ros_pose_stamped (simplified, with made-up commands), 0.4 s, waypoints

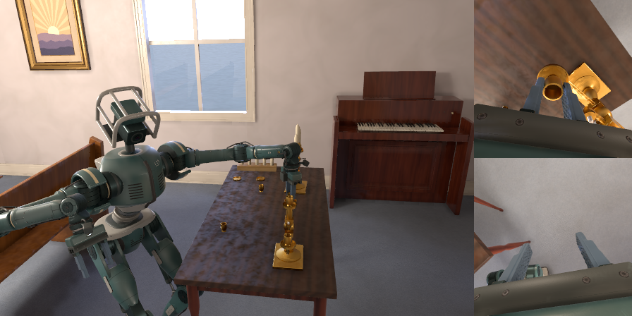R 376 -388 230, 41 -1 -91, 1 -100 1, 73. L 549 438 207, 0 0 -100, 87 -50 0, 29. Base. Camera 1349 -834 930, -62 71 -34, 76 65 -3
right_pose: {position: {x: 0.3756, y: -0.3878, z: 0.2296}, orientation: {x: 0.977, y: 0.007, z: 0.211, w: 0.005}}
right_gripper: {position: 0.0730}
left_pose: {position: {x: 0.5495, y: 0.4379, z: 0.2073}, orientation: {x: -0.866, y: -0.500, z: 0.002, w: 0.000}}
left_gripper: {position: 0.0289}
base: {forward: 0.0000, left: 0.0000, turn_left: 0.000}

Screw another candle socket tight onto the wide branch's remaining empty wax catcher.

right_pose: {position: {x: 0.3757, y: -0.3879, z: 0.2295}, orientation: {x: 0.977, y: 0.007, z: 0.211, w: 0.005}}
left_pose: {position: {x: 0.5504, y: 0.4378, z: 0.2063}, orientation: {x: -0.909, y: -0.417, z: 0.001, w: 0.001}}
left_gripper: {position: 0.0004}
base: {forward: -0.0002, left: -0.0001, turn_left: 0.000}
